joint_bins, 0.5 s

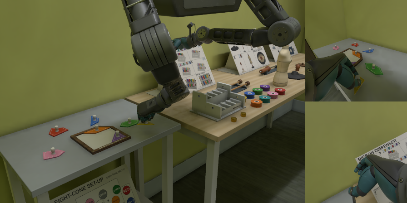R joints -48 14 -4 137 27 -25 46, 340 -144 275, 37 76 -54, 90 -44 0, 50, tips 15 14 124, 21 79 125, 4 79 126, -12 80 122. L joints -54 17 -38 108 -80 -61 153, 117 137 70, 45 -24 -86, -46 -89 0, 3, tips 15 -34 124, 16 -59 125, 7 -44 67, -10 -41 59. Torso joints 571. Base. Camera -777 756 580, 75 -55 -37, -60 -80 -2

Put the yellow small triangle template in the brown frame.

128 128 128 128 128 128 128 132 128 128 128 128 128 128 128 128 128 128 128 128 118 123 161 143 158 110 145 0 128 128 128 128 128 128 128 128 126 128 127 127 128 128 128 128
